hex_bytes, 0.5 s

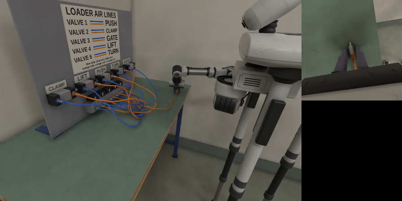R 224 483 1167, 16 87 47, 95 0 -31, 22. Base. Camera 503, 1 44 90, 100 -2 0

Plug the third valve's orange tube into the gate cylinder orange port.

7E87FE8337F5804814FF1800800800
